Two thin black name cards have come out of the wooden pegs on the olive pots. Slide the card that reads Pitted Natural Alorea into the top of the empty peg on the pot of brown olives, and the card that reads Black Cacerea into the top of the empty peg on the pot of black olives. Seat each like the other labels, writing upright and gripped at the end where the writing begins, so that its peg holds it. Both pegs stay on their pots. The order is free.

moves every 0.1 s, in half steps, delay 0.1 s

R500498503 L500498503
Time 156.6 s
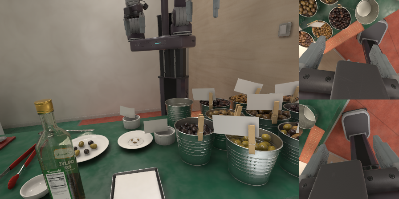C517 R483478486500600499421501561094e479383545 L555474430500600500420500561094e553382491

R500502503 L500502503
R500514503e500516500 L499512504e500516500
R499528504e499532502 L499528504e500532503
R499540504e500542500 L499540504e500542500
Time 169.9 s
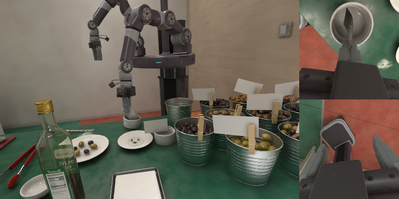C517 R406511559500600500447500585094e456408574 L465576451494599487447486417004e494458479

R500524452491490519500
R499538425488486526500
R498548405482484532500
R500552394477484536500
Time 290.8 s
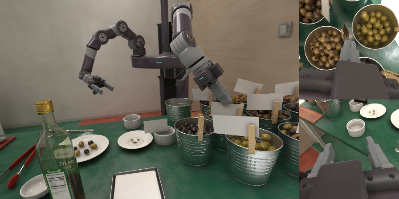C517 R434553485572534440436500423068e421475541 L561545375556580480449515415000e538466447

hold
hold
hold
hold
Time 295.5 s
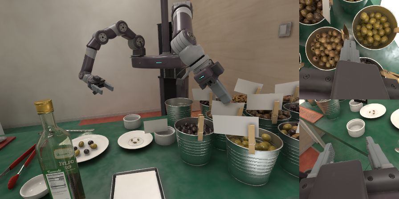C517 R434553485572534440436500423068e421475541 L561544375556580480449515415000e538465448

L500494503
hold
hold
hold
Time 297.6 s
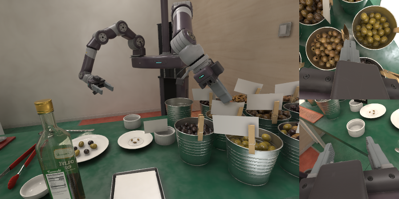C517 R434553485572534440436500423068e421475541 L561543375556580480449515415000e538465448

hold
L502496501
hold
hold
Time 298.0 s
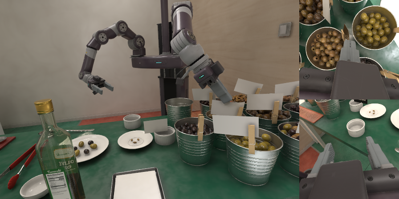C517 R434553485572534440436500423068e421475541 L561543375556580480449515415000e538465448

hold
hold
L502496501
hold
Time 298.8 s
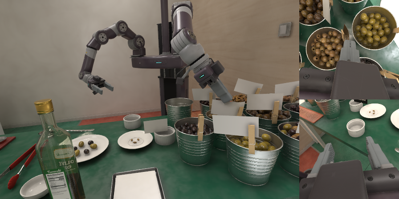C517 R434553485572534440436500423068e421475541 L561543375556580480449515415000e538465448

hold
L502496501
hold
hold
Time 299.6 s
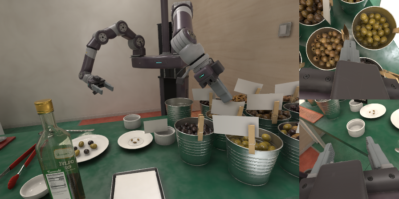C517 R434553485572534440436500423068e421475541 L561543375556580480449515415000e538464448

hold
hold
L500496503
hold
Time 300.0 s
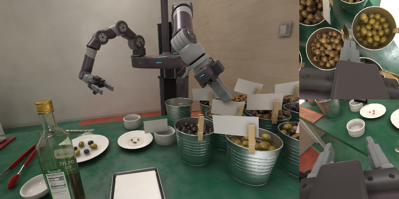C517 R434553485572534440436500423068e421475541 L562543375556580480449515415000e539464448

hold
hold
hold
hold
hold
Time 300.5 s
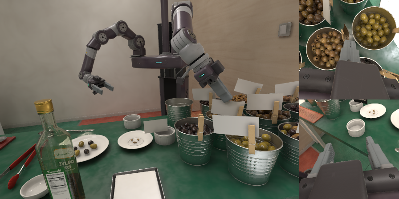C517 R434553485572534440436500423068e421475541 L561542375556580480449515415000e538464448

hold
hold
hold
hold
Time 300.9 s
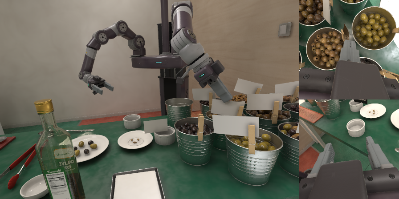C517 R434553485572534440436500423068e421475541 L561542375556580480449515415000e538464448

hold
hold
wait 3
L502496501
L502494501
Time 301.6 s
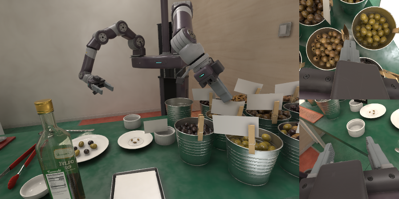C517 R434553485572534440436500423068e421475541 L561542375556580480449515415000e538464448

L502492501
L502490501
L502490501
L500492503
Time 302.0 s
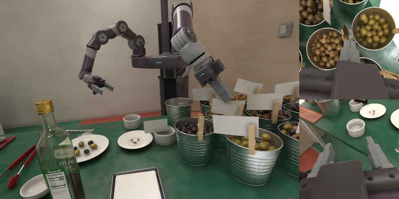C517 R434553485572534440436500423068e421475541 L562541375556580480449514415000e539464448

L500492503
L500492503
hold
hold
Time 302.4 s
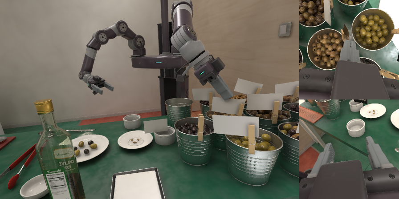C517 R434553485572534440436500423068e421475541 L562540375556580480449515415000e539463448

hold
L502502501
L500504503501500498500
L500504503
L499504502502500501500
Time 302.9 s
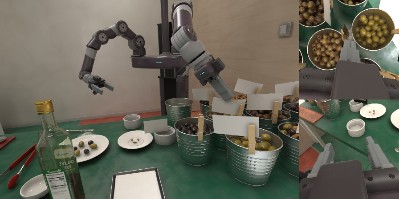C517 R434553485572534440436500423068e421475541 L562541375557580480449515415000e538464448

L500504503
L500502503
L500502503
hold
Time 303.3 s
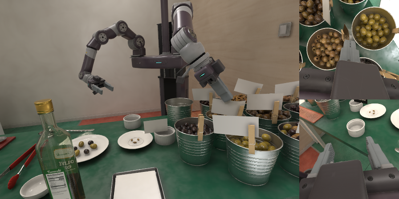C517 R434553485572534440436500423068e421475541 L562542375556580481449516416000e539465447

L502502504
L502504504
hold
hold
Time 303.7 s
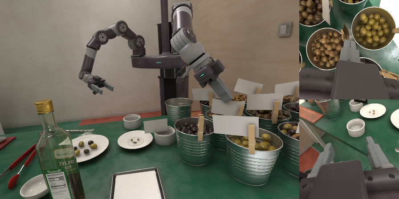C517 R434553485572534440436500423068e421475541 L561542375556580480449515416000e538465447

L502502504
hold
hold
hold
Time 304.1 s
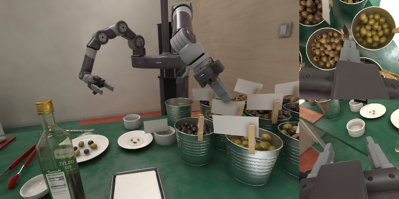C517 R434553485572534440436500423068e421475541 L561542375557580480449515416000e538465447

hold
hold
hold
hold
hold
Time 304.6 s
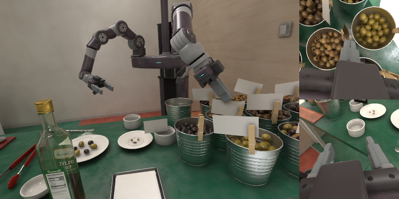C517 R434553485572534440436500423068e421475541 L561542375557580480449515416000e538465447

hold
hold
hold
hold
hold
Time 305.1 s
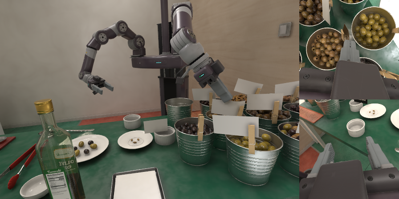C517 R434553485572534440436500423068e421475541 L561542375557580480449515415000e538465447

hold
hold
hold
hold
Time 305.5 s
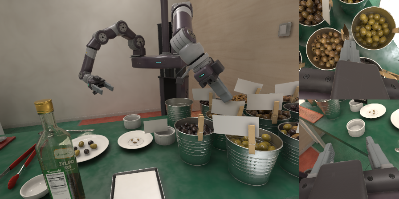C517 R434553485572534440436500423068e421475541 L561542375557580480449515415000e538465447

hold
L502504504
hold
hold
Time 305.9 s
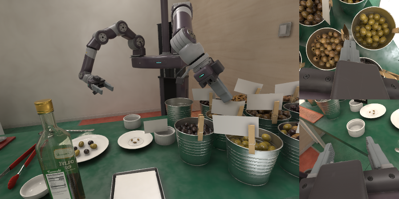C517 R434553485572534440436500423068e421475541 L561542375557580480449515415000e538465447

hold
hold
L502506504
hold
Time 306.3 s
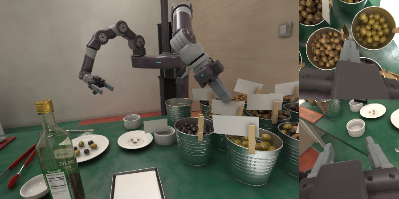C517 R433553485572534440436500423068e421475541 L561542375557580480449515415000e538465447

hold
hold
L505506504
hold
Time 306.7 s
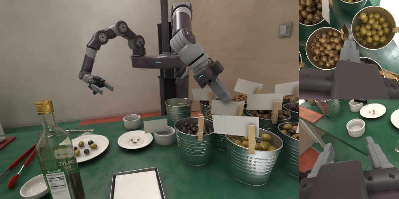C517 R433553485572534440436500423068e421475541 L561543375557580480449515415000e538466447

hold
L505508504
hold
hold
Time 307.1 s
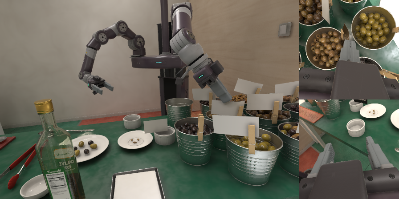C517 R433553485572534440436500423068e421475541 L561543375557580480449515415000e538466447

hold
hold
hold
hold
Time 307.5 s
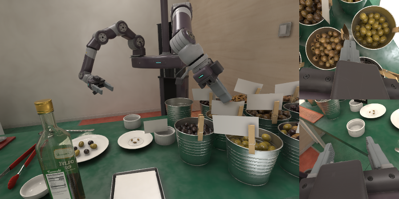C517 R433553485572534440436500423068e421475541 L561543375557580480449515415000e538466447

hold
hold
hold
hold
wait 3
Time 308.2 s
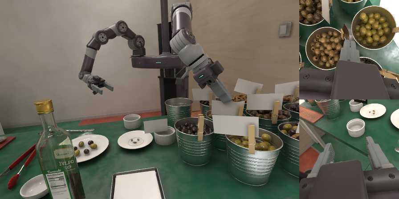C517 R433553485572534440436500423068e421475541 L561543375557580480449515415000e538466447

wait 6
L505506504
L505508504
hold
hold
hold
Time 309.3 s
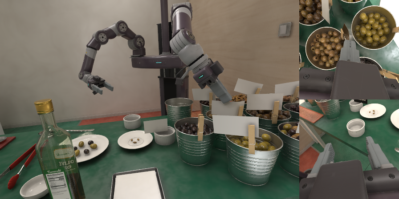C517 R433553485572534440436500423068e421475541 L561543375557580480449515415000e538466447

hold
hold
hold
hold
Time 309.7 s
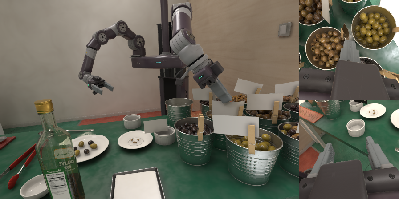C517 R433553485572534440436500423068e421475541 L561543375557580480449515415000e538466447

hold
hold
hold
hold
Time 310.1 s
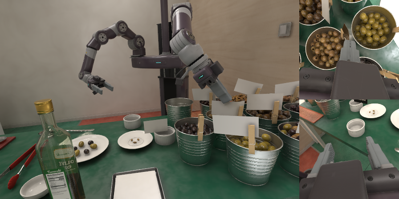C517 R433553485572534440436500423068e421475541 L561543375557580480449515415000e538466447

hold
hold
hold
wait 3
L505504504
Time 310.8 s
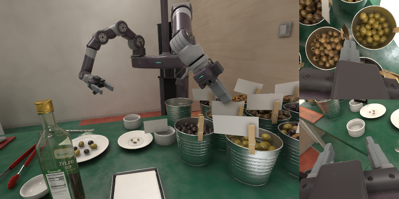C517 R433553485572534440436500423068e421475541 L561543375557580480449515415000e538466447

L503502503
L503502503
L503500503
hold
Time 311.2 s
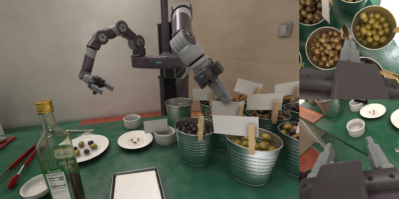C517 R433553485572534440436500423068e421475541 L561543375557580480449515415000e538466447

hold
L502498501500500503500
L502498501499498504500
L502496501499498504500
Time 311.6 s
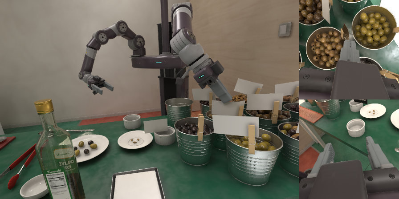C517 R434553485572534440436500423068e421475541 L561543375556581481449515415000e538466447

L500496503499498504500
L499496502499498504500
L499496502499498504500
L500496503
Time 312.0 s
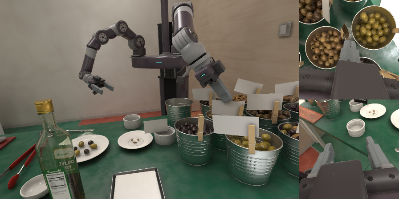C517 R434553485572534440436500423068e421475541 L561543375554582481450513414000e539465447

L500496503
L502496501499500502500
hold
hold
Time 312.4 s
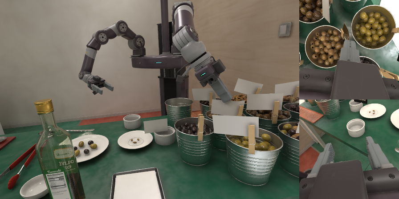C517 R434553485572534440436500423068e421475541 L561542375553583481450512414000e539465447

L500498503500500500500
hold
hold
hold
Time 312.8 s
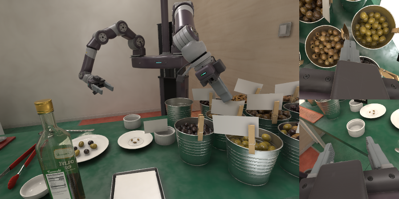C517 R434553485572534440436500423068e421475541 L561542375553583482451512414000e539465447

hold
hold
L500500503
hold
L500502503
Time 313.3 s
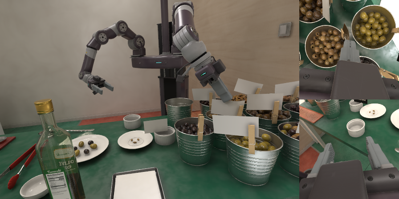C517 R434553485572534440436500423068e421475541 L561542375553583481450512414000e539465447

hold
hold
L502502504
hold
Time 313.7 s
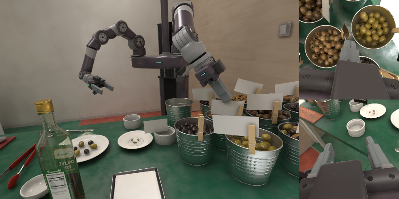C517 R434553485572534440436500423068e421475541 L561542375553582481450512414000e539465447

hold
L502502501
hold
hold
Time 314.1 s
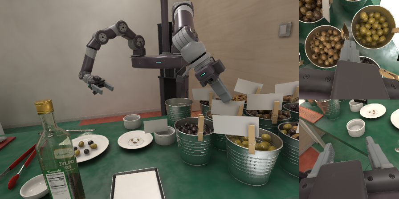C517 R434553485572534440436500423068e421475541 L561542375553582481450512414000e539465447

L502502504
hold
hold
hold
